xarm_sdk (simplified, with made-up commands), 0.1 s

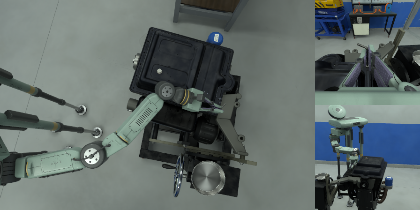R 507 833 1012, 71 61 -34, 65 -76 0, 4. Camera 476 552 1885, -14 9 -99, 56 83 0
arm.set_servo_cartesian([507.3, 832.7, 1011.7, -179.6, -70.3, 40.3])
arm.set_gripper_position(26)

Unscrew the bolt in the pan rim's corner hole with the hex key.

arm.set_servo_cartesian([507.5, 832.7, 1010.5, -179.6, -70.3, 42.3])
arm.set_gripper_position(0)
